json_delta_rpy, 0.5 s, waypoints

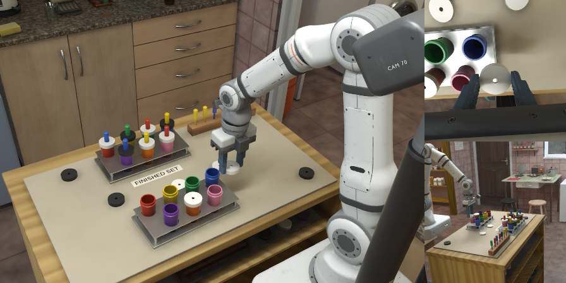R 437 69 1031, 1 -1 -100, 4 -100 1, 45. Base. Camera -305 631 1815, 66 -44 -61, -53 -85 5

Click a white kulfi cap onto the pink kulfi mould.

{"arm": {"position": {"x": -15.7, "y": 63.1, "z": -0.4}, "rotation": {"roll": 0.4, "pitch": 0.2, "yaw": 0.0}, "grip": 0.32}}
